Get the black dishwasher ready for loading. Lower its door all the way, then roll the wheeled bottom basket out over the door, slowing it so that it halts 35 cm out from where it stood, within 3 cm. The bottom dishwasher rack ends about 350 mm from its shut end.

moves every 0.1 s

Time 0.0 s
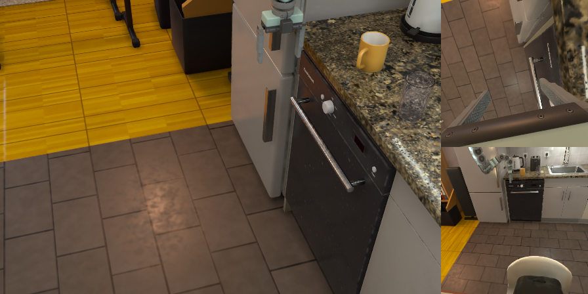C542 R541732610500600500596500526110e503665648

hold
B501502497
B503508488
B505516475
B508524463
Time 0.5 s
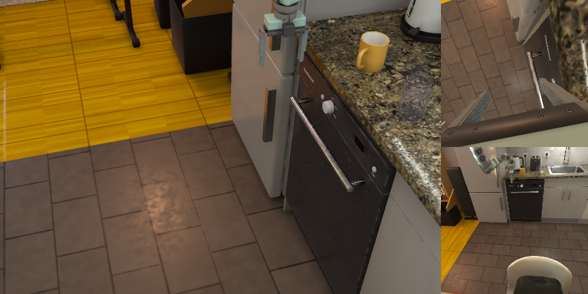C542 R543732603500600500598500521110e506665644

B511531452
B513537443
B515542436
B517545431
B518547427
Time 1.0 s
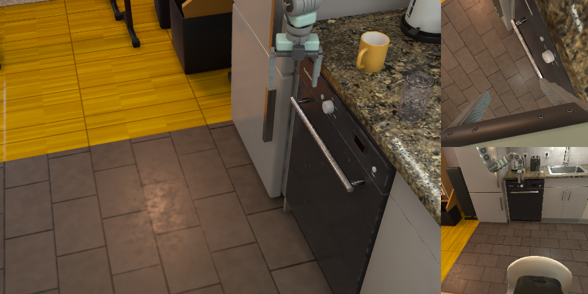C542 R548732572500600500600500497110e522665622

B518548426
B518547427
B517545429
B516542434
B514538441
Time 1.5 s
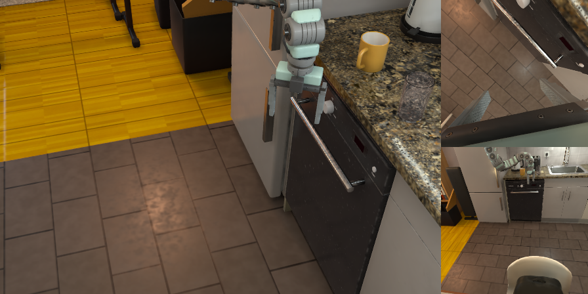C542 R545732535500600500595500470110e533665590

B512533449
B509527458
B506519470
B504511482
hold
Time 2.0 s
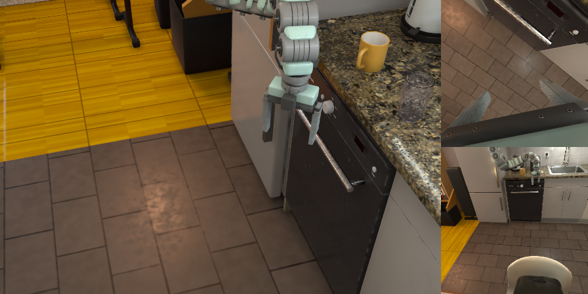C542 R540732520500600500591500458110e535665573

hold
hold
hold
hold
R500501501500500500460
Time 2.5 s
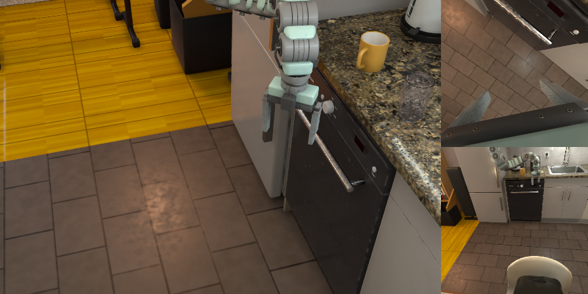C542 R540732520500600500591500459110e535665573

R502503503500499499460
R504507506499498497460e499508509
R509513512499495493500e496517514
R512520518498493491460e494522521
R516525523498491489460e491521529
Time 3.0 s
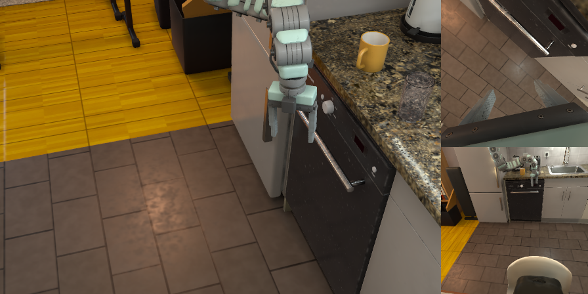C542 R544739526511599499594489467083e534671579

R517527526497490487460e488521531
R518528525497490486468e485523531
R517528526497491486500e482526529
R518527526497490487500e481526528
R519527526496490487500e481526526
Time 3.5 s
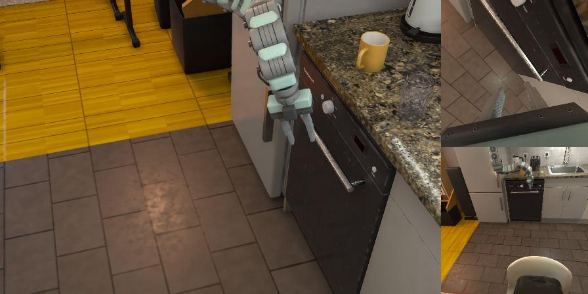C542 R554754540536593498592464486046e526684595

R518527527497490486500e479526524
R517527527497490486500e482523521
R517527526497490486500
R519527527497490486500
R518526526497490486500
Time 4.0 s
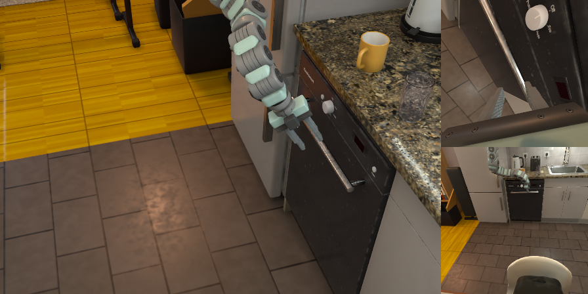C542 R564769555558581502581442505046e517696606

R517525527497490486500
R516523524497491487500
R513520522498493489500
R509514516499494492500
R505509509499496495500
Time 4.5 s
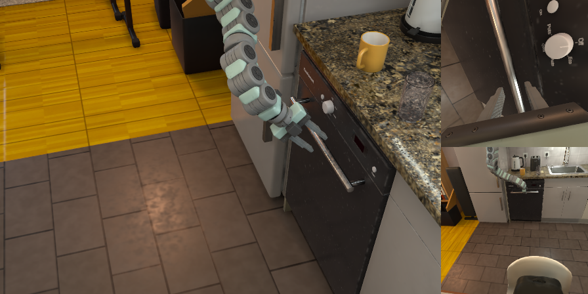C542 R571779566573568508566427518046e511707610

R502504502
hold
hold
hold
R504504501
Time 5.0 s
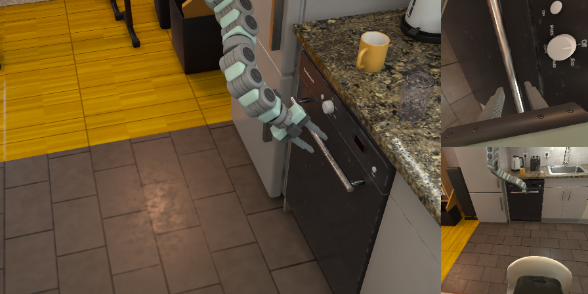C542 R571780566573568508566427519046e511708610

R509508501
R515511501
R517513500500500500490
R515512501
R509508501
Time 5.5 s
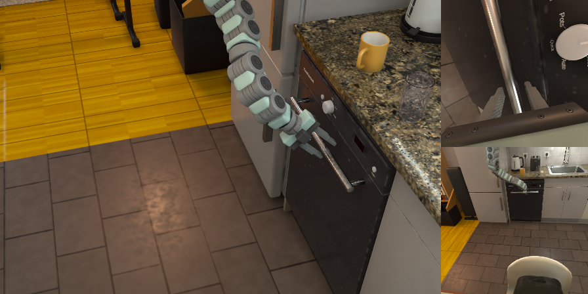C542 R579786566573568509565427519046e512711607

R503504502
hold
R500501500500500500461
hold
R500500500
